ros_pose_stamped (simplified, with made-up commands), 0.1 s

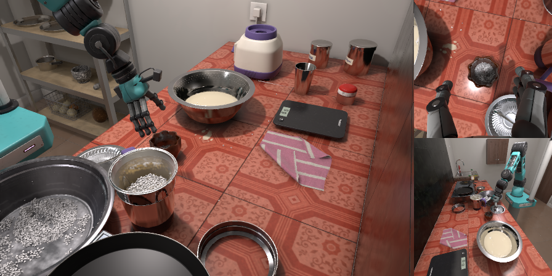R 454 288 130, 42 13 -90, 29 -96 -1, 104, tips 0 -60 122, 19 59 123, 0 59 123, -19 59 123. Camera 913 -242 571, -39 70 -60, 88 48 -2
pose: {position: {x: 0.4541, y: 0.2879, z: 0.1302}, orientation: {x: -0.963, y: -0.143, z: -0.224, w: 0.036}}
gripper: {position: 0.1041}
thumb: {thumb_x: 0.0000, thumb_y: -0.0602, thumb_z: 0.1219}
index: {index_x: 0.0193, index_y: 0.0587, index_z: 0.1228}
middle: {middle_x: 0.0000, middle_y: 0.0587, middle_z: 0.1231}
ring: {ring_x: -0.0193, ring_y: 0.0593, ring_z: 0.1234}

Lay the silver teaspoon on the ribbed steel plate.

pose: {position: {x: 0.4571, y: 0.2882, z: 0.1202}, orientation: {x: -0.963, y: -0.144, z: -0.223, w: 0.036}}
gripper: {position: 0.1044}
thumb: {thumb_x: 0.0000, thumb_y: -0.0604, thumb_z: 0.1218}
index: {index_x: 0.0193, index_y: 0.0588, index_z: 0.1227}
middle: {middle_x: 0.0000, middle_y: 0.0588, middle_z: 0.1230}
ring: {ring_x: -0.0193, ring_y: 0.0592, ring_z: 0.1235}
